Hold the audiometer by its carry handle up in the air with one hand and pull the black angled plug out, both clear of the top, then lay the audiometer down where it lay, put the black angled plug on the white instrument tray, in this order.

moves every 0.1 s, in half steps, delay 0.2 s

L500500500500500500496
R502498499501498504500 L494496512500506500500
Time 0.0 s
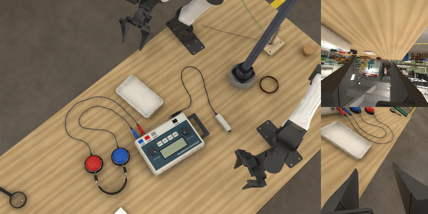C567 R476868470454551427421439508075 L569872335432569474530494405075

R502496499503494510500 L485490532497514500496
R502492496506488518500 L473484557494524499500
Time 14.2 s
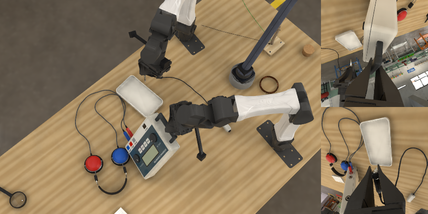C567 R486859431476589462557545568015 L508843368437572530424454454012

R479548499515494519500 L516510518507500499500
R487528500509496511500 L538534529511498489500
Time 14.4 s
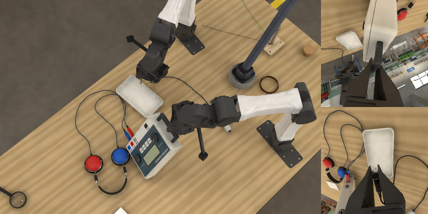C567 R483866431468589468551545574015 L509844369437572530425453454012

R494512499505498506500 L561554539517496479500
L581574548520494474500
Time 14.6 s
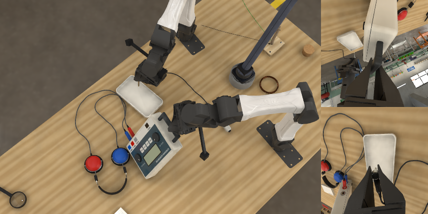C567 R481870431464589471547544576015 L510845370437572530425452455012

L597590556522494470500
L609608562526492465500
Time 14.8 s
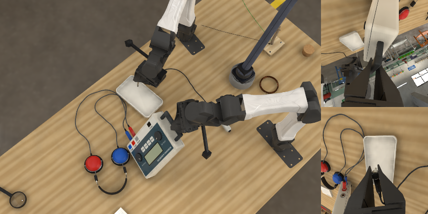C567 R481870431463588472546544577015 L514847372436571530425450457012

L616620564528490458500
L615636563528490455500
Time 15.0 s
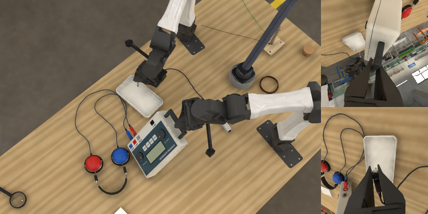C567 R481870431463588472546544577015 L517850375435569530426448458013

L612650559529492452500
L603660551
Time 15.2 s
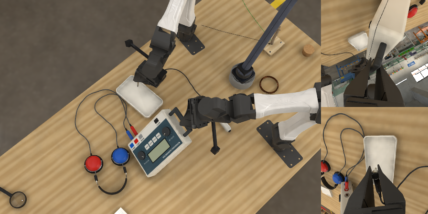C567 R481870431463588472546544577015 L522855378434568531426449457015

L594664543521494456492
L587658533516496459491
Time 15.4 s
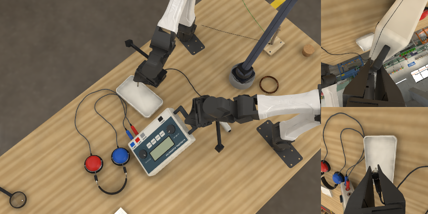C567 R481870431463588472546544577015 L527866384436569535425453454018

L570636524514496466491
L548596519510498477491
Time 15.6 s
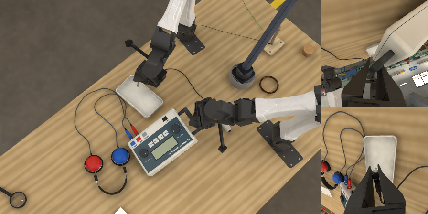C567 R481870431463588472546544577015 L534881386443573536421462452019

L528558513509496485491
L523542510507496487500
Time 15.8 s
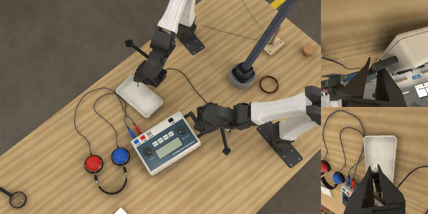C567 R481870431463588472546544577015 L538891387447576537419467452019

L525540509506498485519
L519522508
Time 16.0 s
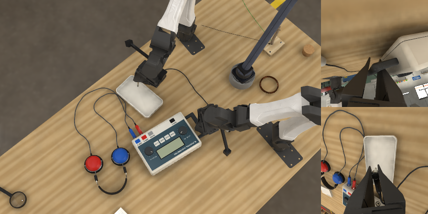C567 R481870431463588472546544577015 L538895387448577537419470450018

hold
hold
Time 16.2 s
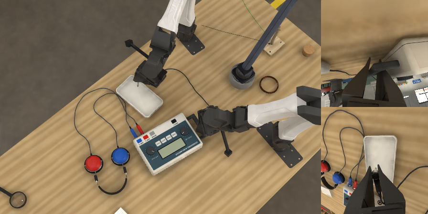C567 R481870431463588472546544577015 L539896387450578537418471450018

hold
L513512510507500492500
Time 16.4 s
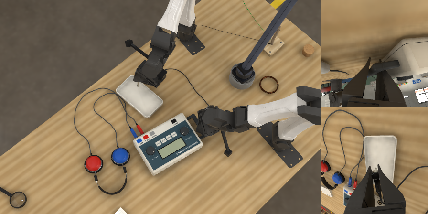C567 R481870431463588472546544577015 L539896387450578537418471450022

hold
L517514512
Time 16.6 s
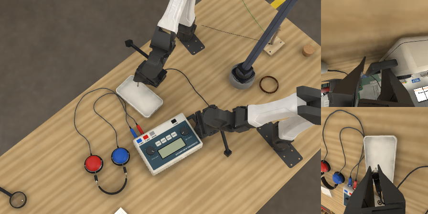C567 R481870431463588472546544577015 L539896387448577537419470450037

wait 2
R497514492 L522494508
R495524487 L527472502
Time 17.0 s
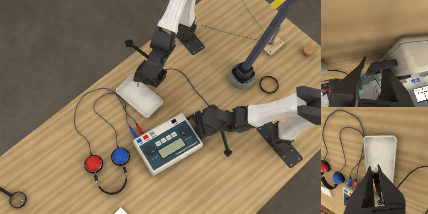C567 R481870431463588472546544577015 L539896387449577537419470450037

R494538479 L528440493
R493544478500500500507 L520412484
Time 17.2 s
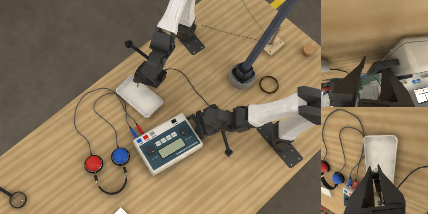C567 R480872430463588472546544577015 L540895387450578538418472450038

R494552482 L519402475
R497552487 L524406469
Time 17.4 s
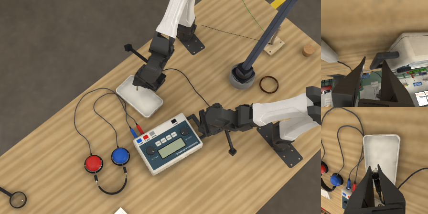C567 R480875428463588472546544577015 L543889386452579539417475450038

R499548493 L525424467
R499538498 L520442474
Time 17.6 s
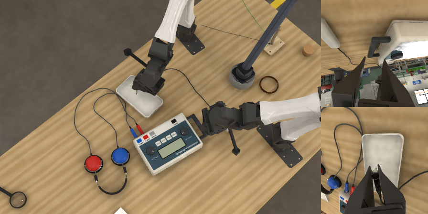C567 R479880426463588472547544577015 L545880383451578539418474449038

R500522500 L513466485
R503512498
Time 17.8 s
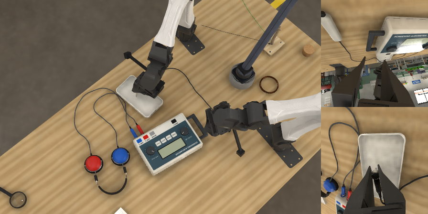C567 R479885426463588472547544577015 L547873380452579539418474449038

hold
hold
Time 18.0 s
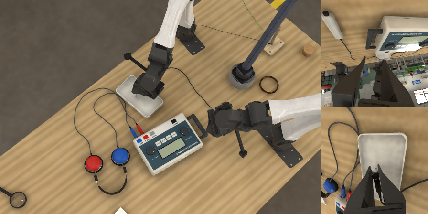C567 R478885425462588471546545576015 L549871379452579539418475449038

R502512506504500499515
hold
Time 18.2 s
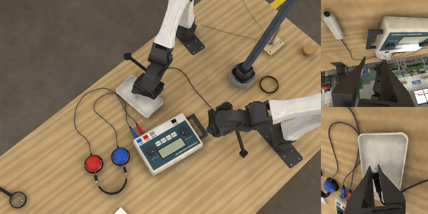C567 R478885425462588471546546576015 L549871379452579539418475449038

hold
hold
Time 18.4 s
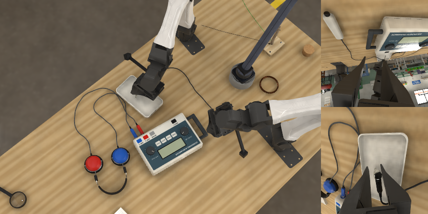C567 R478886425462588471546545576030 L549871379452579539418475449038

R504504505502500499508
R511490511
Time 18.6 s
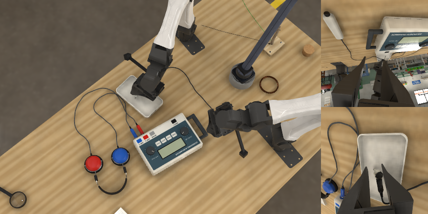C567 R478886425462588471546545576030 L549871379452579539418475449038

R519470518502500499507
R528444526
